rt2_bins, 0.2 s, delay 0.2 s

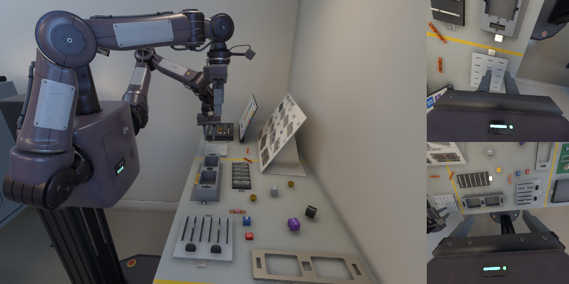R 435 82 356, 0 -1 -100, 0 -100 1, 110. L 363 396 101, 1 0 -100, -99 -14 -1, 28. Base. Camera 480 -565 536, -9 90 -43, 100 9 -2

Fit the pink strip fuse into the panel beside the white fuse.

0 131 125 127 129 129 128 0 131 126 128 128 129 126 189 154 99 120
